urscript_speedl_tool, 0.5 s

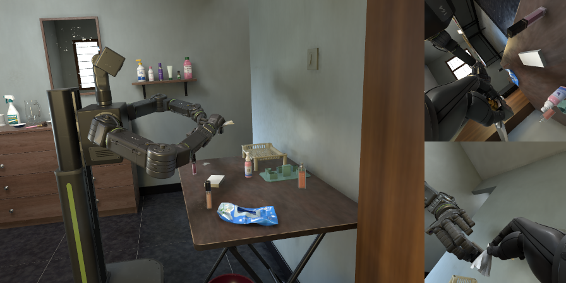R 10 251 1446, 29 44 85, 28 -89 37, 0, tips 13 34 105, 14 45 106, 5 36 58, -8 35 51, -18 34 46. L -8 277 1483, 82 23 -52, 56 -13 82, 14, tips 12 -24 105, 20 -50 106, 4 -51 106, -9 -36 47, -18 -35 43. Base. Camera 1252, -1 22 98, 100 6 0

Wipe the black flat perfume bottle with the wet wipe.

speedl(in_tool([0.007, 0.000, 0.012, 0.13, 0.02, -0.14]), a=5) # right
rq_move(255) # right
set_thumb([0.000, 0.000, 0.000]) # right
set_index([0.000, 0.000, 0.000]) # right
set_middle([0.000, 0.000, 0.000]) # right
set_ring([0.000, 0.000, 0.000]) # right
set_little([0.000, 0.000, 0.000]) # right
speedl(in_tool([0.001, -0.004, 0.002, -0.02, -0.05, 0.63]), a=5) # left
rq_move(255) # left
set_thumb([0.000, 0.000, 0.000]) # left
set_index([0.001, 0.003, -0.001]) # left
set_middle([0.000, 0.000, 0.000]) # left
set_ring([0.000, 0.000, 0.000]) # left
set_little([0.000, 0.000, 0.000]) # left
set_base([0.000, 0.000, 0.000])
